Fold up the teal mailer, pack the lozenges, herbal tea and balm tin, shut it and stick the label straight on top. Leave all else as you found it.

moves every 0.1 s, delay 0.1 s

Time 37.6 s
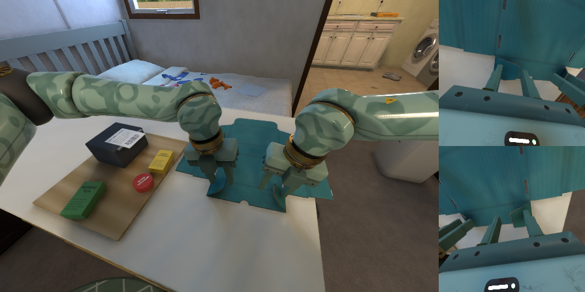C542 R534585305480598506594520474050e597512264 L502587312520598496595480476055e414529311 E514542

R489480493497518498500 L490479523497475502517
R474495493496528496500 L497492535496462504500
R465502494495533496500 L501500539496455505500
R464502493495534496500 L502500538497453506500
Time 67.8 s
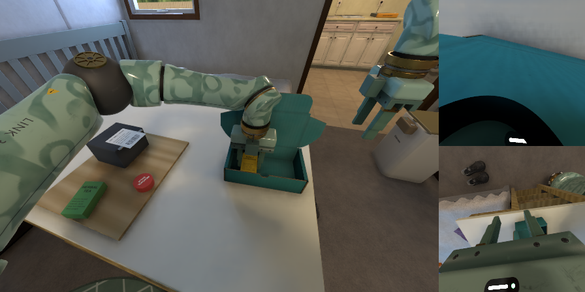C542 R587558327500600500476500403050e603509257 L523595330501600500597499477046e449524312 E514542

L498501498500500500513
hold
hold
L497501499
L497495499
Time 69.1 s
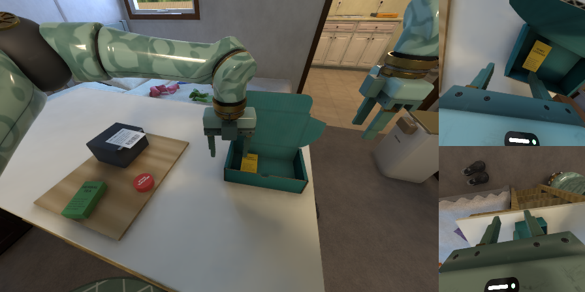C542 R587558327500600500476500403050e603509257 L501576323501600501600499502077e423513309 E514542

L430499484499483501500
L429500483499487501500
L429502483499490501500
L429502484499493501500
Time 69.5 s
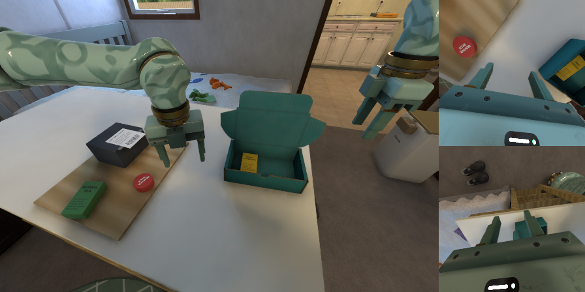C542 R587558327500600500476500403050e603509257 L472576317501600500598499522077e395515299 E514542

L429502484499495501500
L429504484
L428508484500501501500
L428511484500505501500
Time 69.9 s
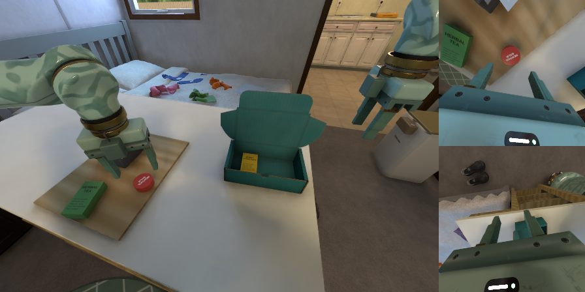C542 R587558327500600500476500403050e603509257 L448576311501600500597499525077e377522285 E514542

L429513484500507501500
L436512485499507501500
L449510488499505502500
L466507493499503502500
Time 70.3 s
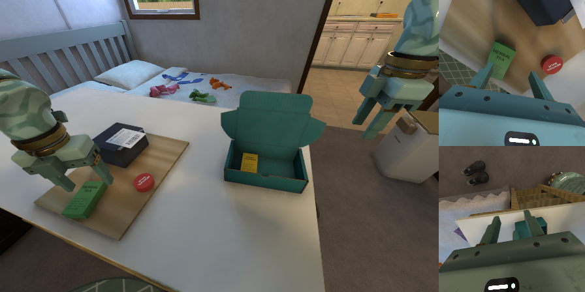C542 R587558327500600500476500403050e603509257 L422581305502600500599498517077e361541260 E514542

L483504497
L493501499500501501500
hold
hold
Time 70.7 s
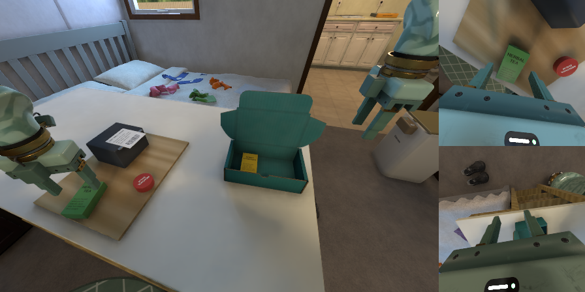C542 R587558327500600500476500403050e603509257 L416582304500600500599500515077e360546254 E514542

hold
L497513499500504500500
L498525498500508500496
L498528498500509500500
L498523498500508500496
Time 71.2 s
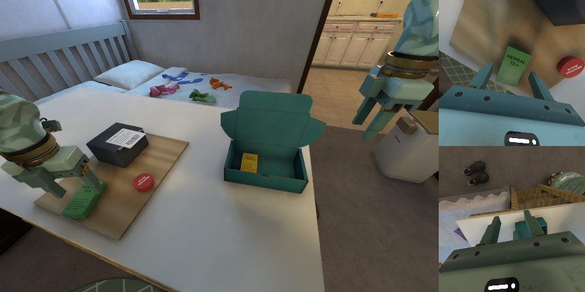C542 R587558327500600500476500403050e603509257 L416587304500600500600500509074e360546253 E514542

L498514499
L498506499501502499496
hold
hold
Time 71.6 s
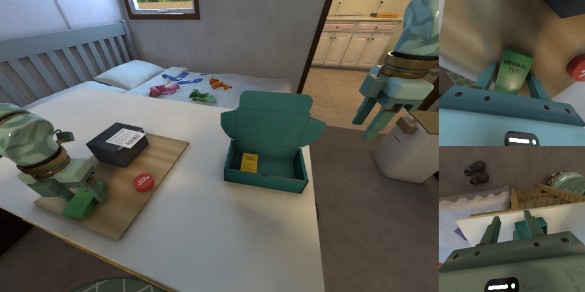C542 R587558327500600500476500403050e603509257 L417593303500600500600500502066e359547251 E514542

L497500500
L497500500500500500496
hold
L498500500500500500496
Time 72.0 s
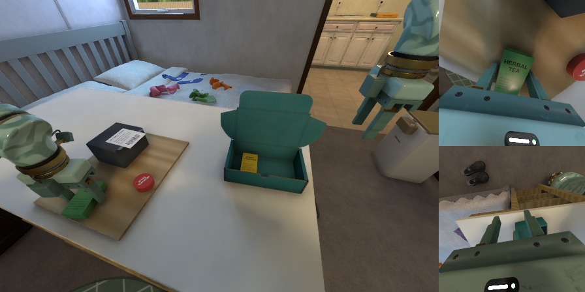C542 R587558327500600500476500403050e603509257 L416593303500600500600500502062e359547251 E514542

hold
L498501499500500500496
L497501499
L497501499500500499496
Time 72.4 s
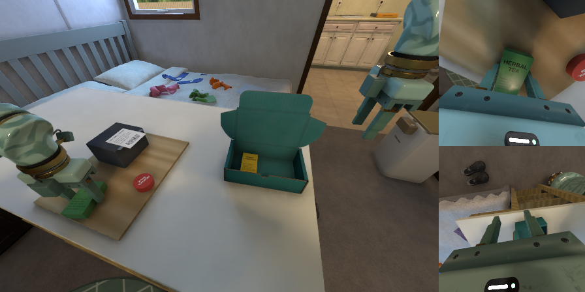C542 R587558327500600500476500403050e603509257 L417593303500600500600500502054e359547252 E514542

hold
L498500500500500500496
L498501500500500500500
L497501499500500500506
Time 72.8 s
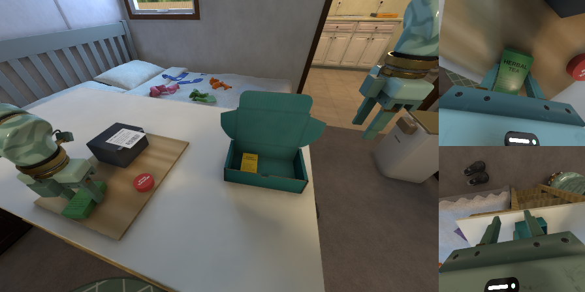C542 R587558327500600500476500403050e603509257 L417593303500600500600500502052e359547252 E514542

L497500499
hold
hold
hold
L498490499500496499500
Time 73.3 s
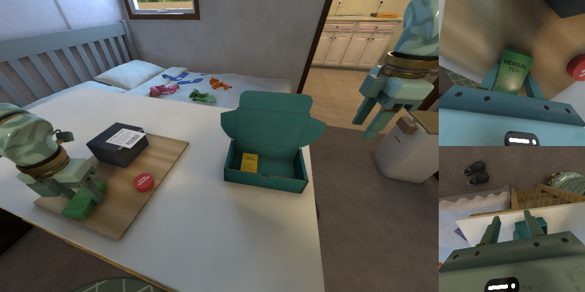C542 R587558327500600500476500403050e603509257 L416593303500600500600500502052e359547252 E514542

L501479500500493499500
L516475503500491500500
L534475507500490500500
L550479509500491500500
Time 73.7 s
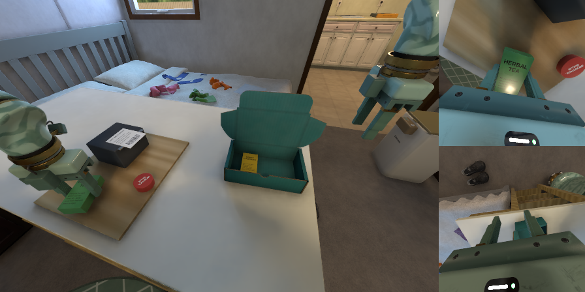C542 R587558327500600500476500403050e603509257 L422585304500600500599500513052e361540261 E514542

L560483510500493499500
L564487511500494499500
L566488511500494498500
L567493511
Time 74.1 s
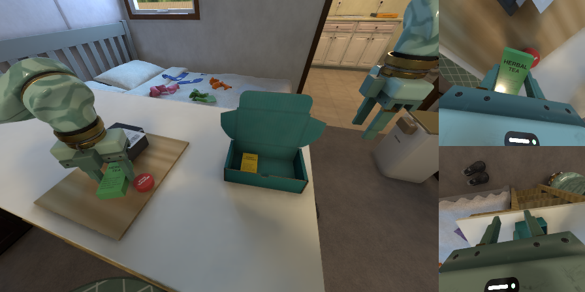C542 R587558327500600500476500403050e603509257 L447577309499600499597501524052e377523285 E514542

L568497511501500498500
L568500512501504499500
L567501512500505499500
L568501512500506499500
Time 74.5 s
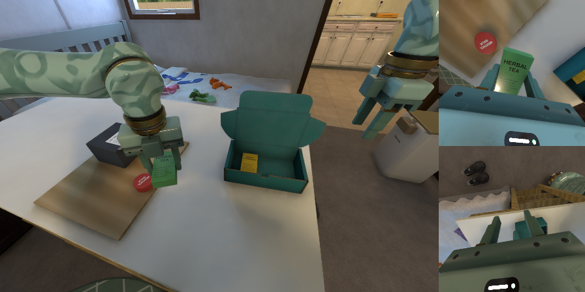C542 R587558327500600500476500403050e603509257 L476576314499600500597501523052e402517304 E514542

L568501511501507498500
L568501511501510498500
L567502511500513499500
L567502511500516499500
